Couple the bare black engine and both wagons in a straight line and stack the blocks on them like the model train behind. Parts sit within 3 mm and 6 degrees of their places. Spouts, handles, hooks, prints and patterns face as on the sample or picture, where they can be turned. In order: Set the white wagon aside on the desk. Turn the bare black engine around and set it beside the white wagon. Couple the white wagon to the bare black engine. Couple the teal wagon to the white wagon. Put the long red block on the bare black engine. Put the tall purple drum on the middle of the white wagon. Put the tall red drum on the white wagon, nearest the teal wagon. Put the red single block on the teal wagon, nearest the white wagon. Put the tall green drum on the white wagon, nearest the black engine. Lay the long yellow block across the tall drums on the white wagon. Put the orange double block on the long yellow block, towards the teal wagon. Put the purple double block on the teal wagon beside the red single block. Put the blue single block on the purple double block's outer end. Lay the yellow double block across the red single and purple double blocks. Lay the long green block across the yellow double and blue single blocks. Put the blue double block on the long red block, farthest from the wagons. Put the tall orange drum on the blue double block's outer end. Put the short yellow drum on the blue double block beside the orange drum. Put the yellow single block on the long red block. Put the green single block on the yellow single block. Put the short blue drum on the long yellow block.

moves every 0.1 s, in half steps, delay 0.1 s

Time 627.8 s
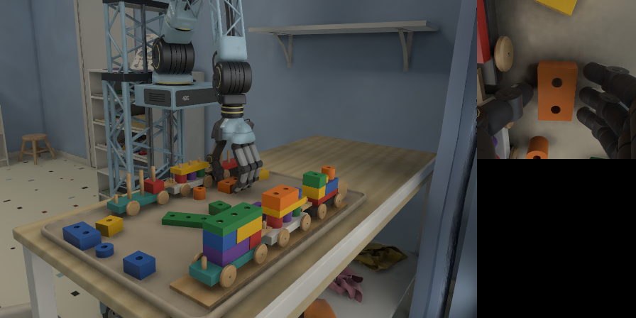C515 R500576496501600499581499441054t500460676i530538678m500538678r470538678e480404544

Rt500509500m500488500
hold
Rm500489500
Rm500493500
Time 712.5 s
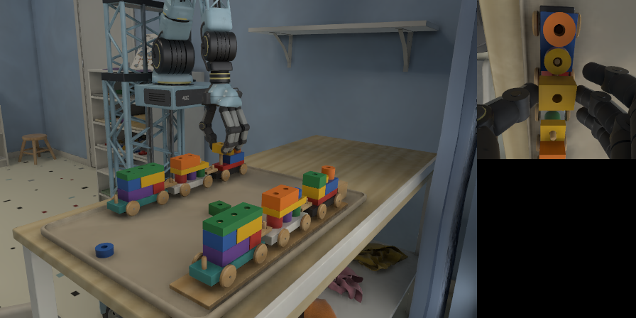C515 R492559521503600497578495438036t500469675i530538678m500529680r470538678e469385567

R500542500
R499536502
R500520500
hold
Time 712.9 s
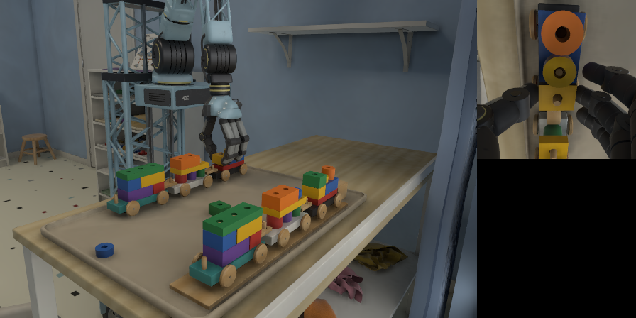C515 R492566521503600497578495438036t500469675i530538678m500529680r470538678e472389561

hold
hold
Rt500500501m500496498
R500498500t500500501m500499499
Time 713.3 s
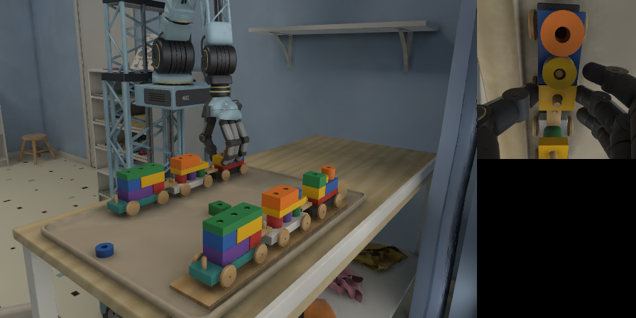C515 R492566521503600497578495438037t500469676i530538678m500529680r470538678e472389561

Rt500500499m500499500
R500498500t500501499i500501500m500500501r500501500
Rt500500499i500502500m500501500r500502500
R500496500t500499500
